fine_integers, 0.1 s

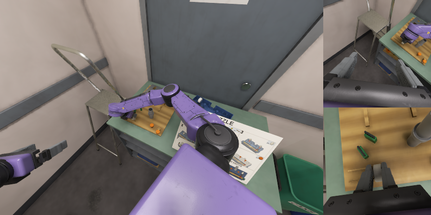R 590 -291 54, 13 -50 -85, -96 -26 1, 24. L 503 100 327, 57 -48 -67, -65 -76 0, 94. Base. Head -49 49. Camera 102 -59 708, 43 -49 -75, -75 -66 0
59036,-29078,5403,21782,-16615,6080,2380,50289,10017,32720,24797,-9130,11046,9400,0,0,0,-8503,8534

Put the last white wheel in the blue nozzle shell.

59018,-29075,5389,21783,-16616,6084,0,50272,9998,32732,24798,-9131,11048,9400,-11,0,-1,-8501,8533
